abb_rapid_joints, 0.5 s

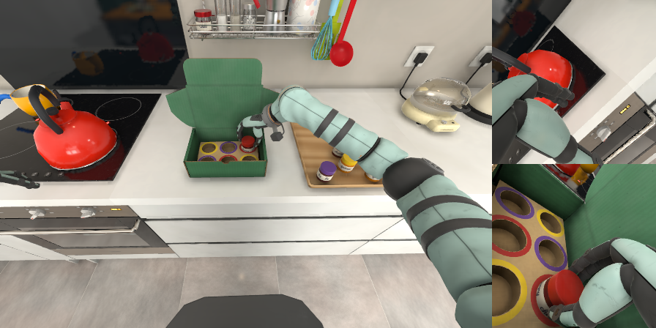R joints 70 36 -47 81 94 -70 9, 589 -24 963, 6 11 -99, 51 85 12, 37, tips 12 14 104, 18 64 106, 3 63 105. L joints -30 72 54 131 107 -91 47, 328 450 1037, 0 0 -100, -100 0 0, 81, tips 13 10 103, 18 -89 104, 3 -89 105. Torso joints 242. Base. Head -2 42. Camera 142 -1 1365, 65 -2 -76, -3 -100 1
T_ROB_R: MoveAbsJ [69.7,35.8,-46.7,81.4,94.0,-69.5,9.4], vmax, fine, tool0;
T_ROB_R: g_MoveTo 36.9;
T_ROB_R: Set_thumb [12.4,14.0,104.5];
T_ROB_R: Set_index [17.8,63.8,105.6];
T_ROB_R: Set_middle [3.4,63.2,105.5];
T_ROB_L: MoveAbsJ [-30.0,72.4,54.5,130.7,107.3,-90.6,47.0], vmax, fine, tool0;
T_ROB_L: g_MoveTo 80.6;
T_ROB_L: Set_thumb [12.7,10.3,103.3];
T_ROB_L: Set_index [17.8,-89.0,104.3];
T_ROB_L: Set_middle [3.5,-89.5,105.3];
Set_torso [242.2];
Set_base [0.0,0.0,0.0];
Set_head [-1.7,41.7];

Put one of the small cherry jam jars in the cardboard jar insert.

T_ROB_R: MoveAbsJ [69.7,35.8,-46.8,81.4,93.9,-69.5,9.4], vmax, fine, tool0;
T_ROB_R: g_MoveTo 50.1;
T_ROB_R: Set_thumb [12.3,7.0,104.6];
T_ROB_R: Set_index [17.8,70.5,105.6];
T_ROB_R: Set_middle [3.3,69.7,105.4];
Set_base [0.0,-0.1,0.0];
